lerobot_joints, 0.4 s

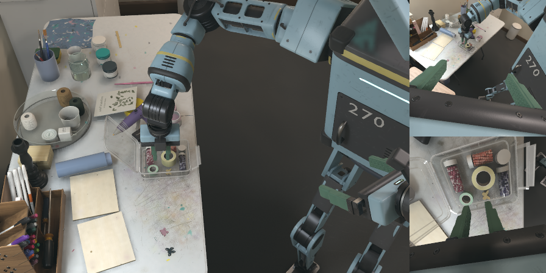R joints 43 83 -59 101 74 -63 -24, 340 -522 86, 1 -4 -100, -71 71 -4, 27. L joints 85 27 -36 105 -65 86 -27, 389 36 524, -24 -82 -52, -96 29 0, 110. Torso joints 489. Camera 934 163 1201, -50 -43 -75, -65 76 0
{"right_j1.pos": 43.4, "right_j2.pos": 82.7, "right_j3.pos": -58.7, "right_j4.pos": 101.5, "right_j5.pos": 74.0, "right_j6.pos": -63.2, "right_j7.pos": -23.9, "right_grip.pos": 25, "left_j1.pos": 85.0, "left_j2.pos": 27.4, "left_j3.pos": -36.2, "left_j4.pos": 104.9, "left_j5.pos": -64.8, "left_j6.pos": 86.4, "left_j7.pos": -27.3, "left_grip.pos": 100, "t1.pos": 489.2}

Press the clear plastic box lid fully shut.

{"right_j1.pos": 48.8, "right_j2.pos": 87.6, "right_j3.pos": -52.6, "right_j4.pos": 98.1, "right_j5.pos": 73.9, "right_j6.pos": -66.9, "right_j7.pos": -30.4, "right_grip.pos": 25, "left_j1.pos": 85.0, "left_j2.pos": 27.4, "left_j3.pos": -36.2, "left_j4.pos": 104.9, "left_j5.pos": -64.8, "left_j6.pos": 86.4, "left_j7.pos": -27.3, "left_grip.pos": 100, "t1.pos": 489.1}
